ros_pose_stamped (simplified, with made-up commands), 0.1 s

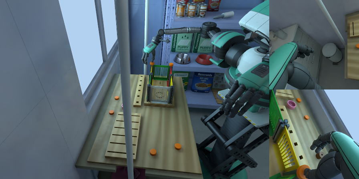R 353 -573 197, 0 0 -100, 96 28 0, 47, tips 15 15 125, 24 77 125, 6 77 125, -10 41 66, -22 39 60. L 349 199 418, 0 0 -100, -98 -18 0, 96, tips 15 12 123, 21 -106 124, 4 -106 125, -13 -107 122, -28 -104 102. Base. Camera 757 485 754, -21 -78 -59, -96 27 -1
right_pose: {position: {x: 0.3532, y: -0.5735, z: 0.1969}, orientation: {x: 0.599, y: 0.801, z: 0.001, w: 0.002}}
right_gripper: {position: 0.0468}
right_thumb: {thumb_x: 0.0151, thumb_y: 0.0153, thumb_z: 0.1248}
right_index: {index_x: 0.0238, index_y: 0.0771, index_z: 0.1254}
right_middle: {middle_x: 0.0062, middle_y: 0.0771, middle_z: 0.1252}
right_ring: {ring_x: -0.0098, ring_y: 0.0406, ring_z: 0.0661}
right_little: {little_x: -0.0216, little_y: 0.0388, little_z: 0.0595}
left_pose: {position: {x: 0.3487, y: 0.1994, z: 0.4180}, orientation: {x: -0.770, y: 0.639, z: -0.001, w: 0.001}}
left_gripper: {position: 0.0960}
left_thumb: {thumb_x: 0.0151, thumb_y: 0.0120, thumb_z: 0.1231}
left_index: {index_x: 0.0211, index_y: -0.1057, index_z: 0.1242}
left_middle: {middle_x: 0.0040, middle_y: -0.1062, middle_z: 0.1253}
left_ring: {ring_x: -0.0125, ring_y: -0.1069, ring_z: 0.1215}
left_little: {little_x: -0.0281, little_y: -0.1044, little_z: 0.1022}
base: {forward: 0.0000, left: 0.0000, turn_left: 0.000}

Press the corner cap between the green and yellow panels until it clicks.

right_pose: {position: {x: 0.3524, y: -0.5728, z: 0.1866}, orientation: {x: 0.599, y: 0.801, z: 0.000, w: 0.001}}
right_gripper: {position: 0.0465}
right_thumb: {thumb_x: 0.0152, thumb_y: 0.0157, thumb_z: 0.1248}
right_index: {index_x: 0.0237, index_y: 0.0776, index_z: 0.1255}
right_middle: {middle_x: 0.0062, middle_y: 0.0772, middle_z: 0.1251}
right_little: {little_x: -0.0214, little_y: 0.0388, little_z: 0.0595}
left_pose: {position: {x: 0.3486, y: 0.1995, z: 0.4180}, orientation: {x: -0.770, y: 0.639, z: -0.001, w: 0.001}}
base: {forward: -0.0001, left: -0.0001, turn_left: 0.000}
